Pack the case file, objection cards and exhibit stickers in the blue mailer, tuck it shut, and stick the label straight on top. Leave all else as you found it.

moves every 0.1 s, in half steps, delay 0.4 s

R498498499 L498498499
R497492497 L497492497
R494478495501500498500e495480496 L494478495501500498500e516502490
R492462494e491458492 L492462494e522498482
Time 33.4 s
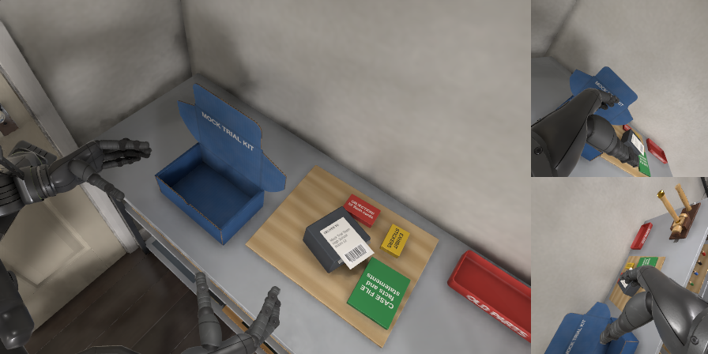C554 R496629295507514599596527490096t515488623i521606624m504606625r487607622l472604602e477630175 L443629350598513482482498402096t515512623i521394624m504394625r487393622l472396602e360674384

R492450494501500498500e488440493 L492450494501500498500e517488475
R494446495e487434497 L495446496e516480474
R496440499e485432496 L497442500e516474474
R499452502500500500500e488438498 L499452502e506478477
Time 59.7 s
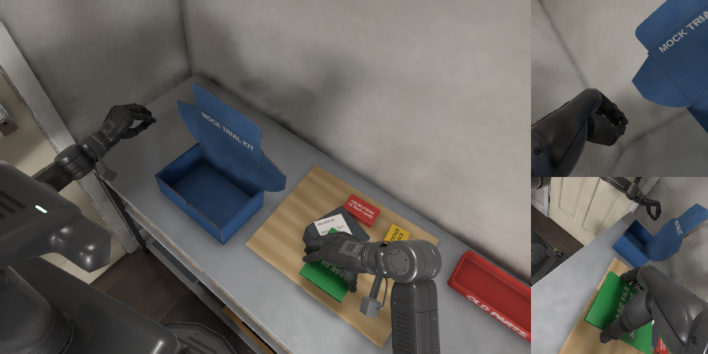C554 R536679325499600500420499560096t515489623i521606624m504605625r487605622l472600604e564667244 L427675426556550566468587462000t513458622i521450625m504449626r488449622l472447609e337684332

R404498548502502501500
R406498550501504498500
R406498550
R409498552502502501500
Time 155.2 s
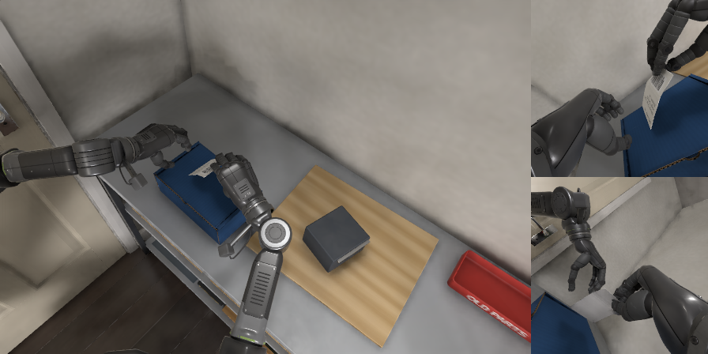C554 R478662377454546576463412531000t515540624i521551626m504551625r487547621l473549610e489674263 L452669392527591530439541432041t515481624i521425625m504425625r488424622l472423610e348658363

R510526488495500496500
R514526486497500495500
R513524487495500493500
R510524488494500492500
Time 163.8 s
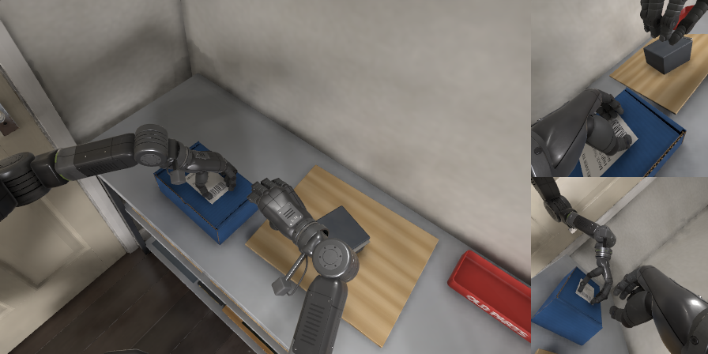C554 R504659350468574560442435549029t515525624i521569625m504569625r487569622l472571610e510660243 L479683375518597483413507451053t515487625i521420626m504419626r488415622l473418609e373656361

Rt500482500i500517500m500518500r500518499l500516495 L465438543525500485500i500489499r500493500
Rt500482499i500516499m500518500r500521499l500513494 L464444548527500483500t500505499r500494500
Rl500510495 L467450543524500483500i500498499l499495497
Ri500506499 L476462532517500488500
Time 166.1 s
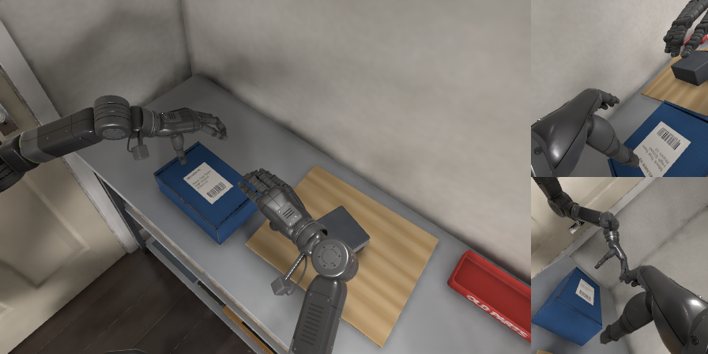C554 R504659350468574560442435549096t515488623i522604625m504606626r487607621l472605602e510660243 L469660391535593509417536457096t515512623i521396625m504394625r488393622l472396602e359651365

hold
hold
hold
hold
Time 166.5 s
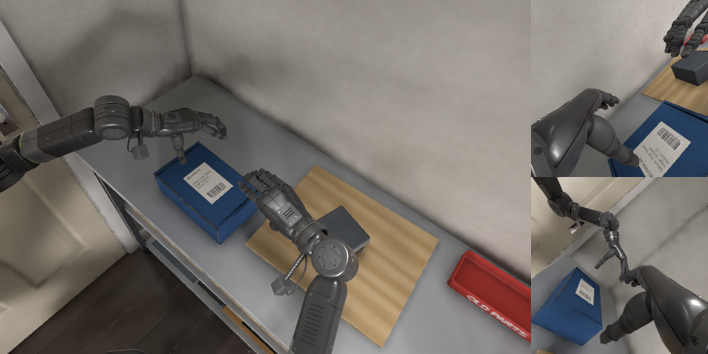C554 R504659350468574560442435549096t515488623i522604625m504606626r487607621l472605602e510660243 L469660391535593509417536457096t515512623i521396625m504394625r488393622l472396602e359651365

hold
hold
hold
hold
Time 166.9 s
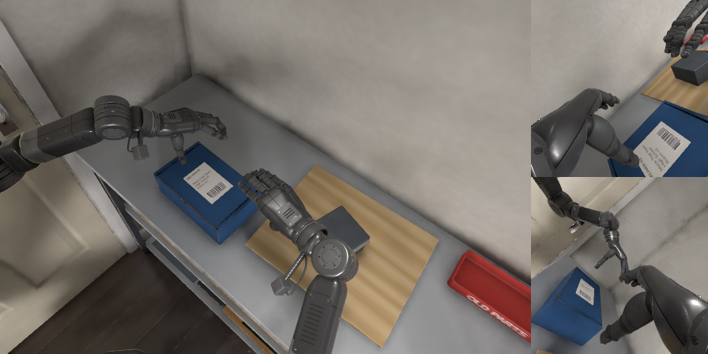C554 R504659350468574560442435549096t515488623i522604625m504606626r487607621l472605602e510660243 L469660391535593509417536457096t515512623i521396625m504394625r488393622l472396602e359651365

done
